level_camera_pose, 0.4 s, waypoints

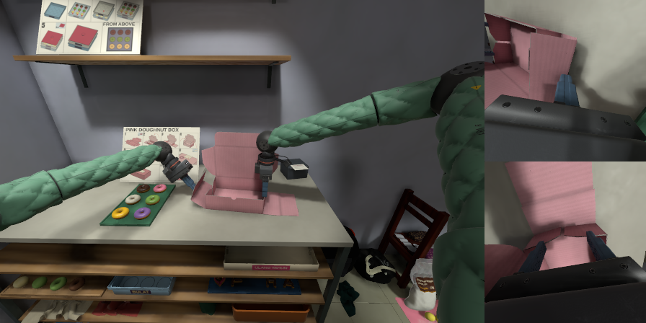R 98 431 658, 0 100 0, -11 0 -99, 79. L -219 449 693, 59 80 -8, -80 60 10, 0. Base. Camera 509, 0 42 91, 100 0 0
R524608414500600500489500401079 L445612423559580492420560510000 B500500500

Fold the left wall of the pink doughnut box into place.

R524609415500600500488500401079 L449607423562578493423563509000
